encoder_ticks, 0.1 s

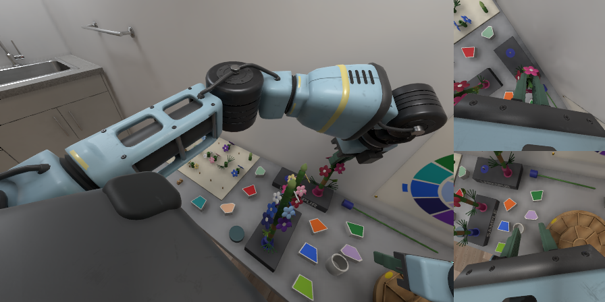R joints 128 43 -105 128 -114 62 58, 474 -100 147, 41 28 -87, 56 -83 0, 38. L joints 125 6 -99 63 -99 93 106, 639 75 179, 23 28 -93, 76 -65 0, 13. Torso joints 399. Base. Head 44 42. Camera 177 58 523, 53 52 -67, 70 -71 0
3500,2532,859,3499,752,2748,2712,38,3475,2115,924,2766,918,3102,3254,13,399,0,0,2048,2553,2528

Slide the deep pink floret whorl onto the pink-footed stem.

3500,2532,859,3499,752,2748,2712,38,3468,2116,920,2769,913,3094,3258,0,399,0,0,2048,2553,2528
